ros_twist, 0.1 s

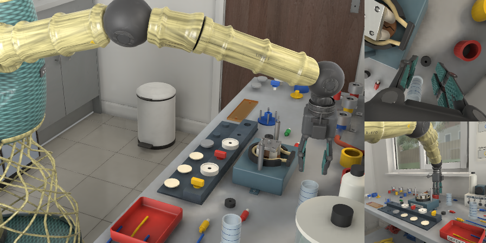R 1003 -394 94, 1 0 -100, 97 -23 1, 44. Camera 680 -1482 747, -1 90 -45, 100 2 1

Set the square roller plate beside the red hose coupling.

twist: {linear: {x: -0.026, y: 0.025, z: 0.075}, angular: {x: 0.00, y: -0.01, z: -0.73}}
gripper: {position: 0.044}
